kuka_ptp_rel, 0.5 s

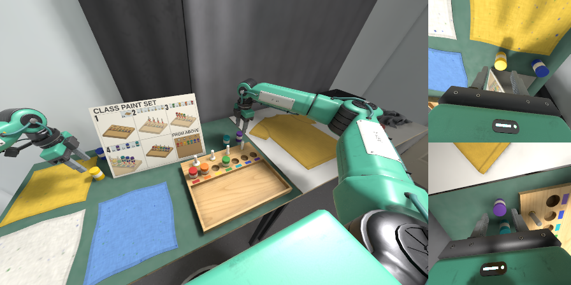R joints 91 56 -90 86 -90 90 120, 647 -404 90, 1 1 -100, -100 0 -1, 53. L joints 90 49 -88 86 -81 85 127, 662 291 104, 0 -19 -98, 100 0 0, 53. Torso joints 573. Base. Camera 134 -34 531, 69 -29 -66, -39 -92 0

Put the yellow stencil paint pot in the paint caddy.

R: PTP_REL {A1 -0.02, A2 -0.04, A3 -0.01, A4 -0.09, A5 0.01, A6 0.00, A7 -0.04}
L: PTP_REL {A1 -0.65, A2 -0.19, A3 -0.20, A4 -0.07, A5 -0.38, A6 -0.70, A7 0.01}
